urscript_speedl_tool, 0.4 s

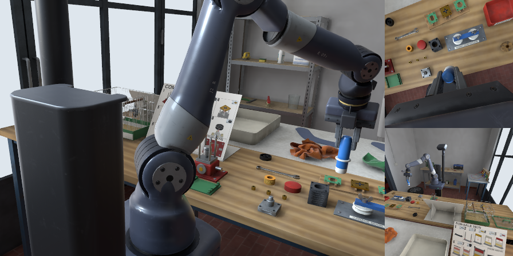R 413 274 781, 18 94 29, 85 -1 -52, 27. Base. Camera 1362, 1 30 95, 100 -4 0

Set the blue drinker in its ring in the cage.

speedl(in_tool([-0.001, 0.002, 0.000, 0.00, 0.00, 0.00]), a=5)
rq_move(204)
set_base([0.010, 0.064, 0.000])
